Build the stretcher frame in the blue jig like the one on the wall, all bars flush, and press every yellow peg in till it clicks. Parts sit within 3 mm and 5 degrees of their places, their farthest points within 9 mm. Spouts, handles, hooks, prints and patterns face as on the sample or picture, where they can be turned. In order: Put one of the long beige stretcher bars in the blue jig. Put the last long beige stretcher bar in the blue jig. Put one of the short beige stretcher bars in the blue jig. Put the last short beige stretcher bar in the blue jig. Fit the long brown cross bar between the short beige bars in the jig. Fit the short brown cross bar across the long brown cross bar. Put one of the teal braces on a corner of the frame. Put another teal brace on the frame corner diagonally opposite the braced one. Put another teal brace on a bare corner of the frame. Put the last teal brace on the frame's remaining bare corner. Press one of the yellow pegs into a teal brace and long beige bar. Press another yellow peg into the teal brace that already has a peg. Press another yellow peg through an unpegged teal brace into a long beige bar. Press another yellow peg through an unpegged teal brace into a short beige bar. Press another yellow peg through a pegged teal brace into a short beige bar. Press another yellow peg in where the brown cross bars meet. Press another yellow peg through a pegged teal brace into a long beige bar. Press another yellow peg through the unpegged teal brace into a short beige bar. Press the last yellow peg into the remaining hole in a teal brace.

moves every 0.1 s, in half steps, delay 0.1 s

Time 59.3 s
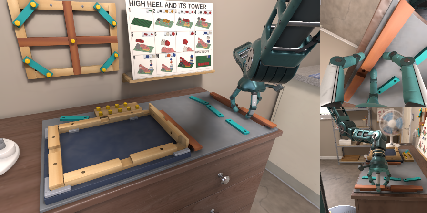C527 R589594425500600500410500456050t500467652i529517652m471517652e560528353

Rt500510500i491495500m509495500
hold
Rm507496500
Rt500508499i494496499m506497499
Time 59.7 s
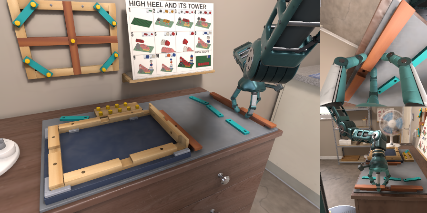C527 R589594425500600500410500456038t500472653i524514653m476514653e560528353

Rt500512498i491495498m508495498
Rt500515497i489494497m510494498
Rt500518495i488493496m512493497
Rt500520492i486492494m514492495
Rt500522489i485492492m515492493
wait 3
R502488499
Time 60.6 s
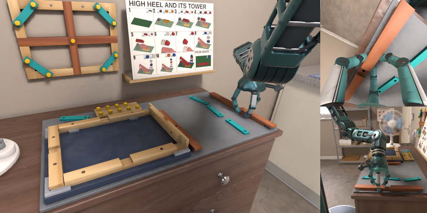C527 R589594425500600500410500456033t500473654i520512652m480512653e559528353

R499472498
R495450499500498500500
R484440493500494500500
R455448478498484501500
